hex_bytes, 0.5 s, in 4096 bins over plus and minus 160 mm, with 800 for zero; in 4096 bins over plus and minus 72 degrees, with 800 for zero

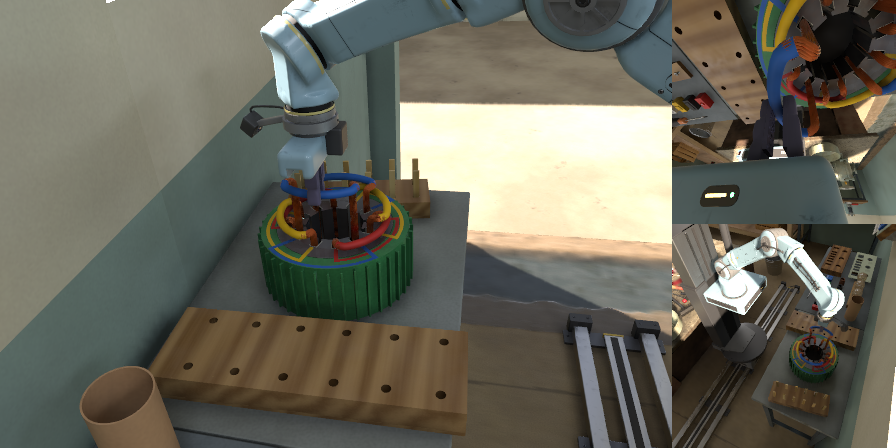R -53 361 639, -1 100 -5, 24 5 97, 10. Base. Camera 561, -4 55 84, 100 8 0

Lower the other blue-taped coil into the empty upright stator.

802814983800800800FFC800800800
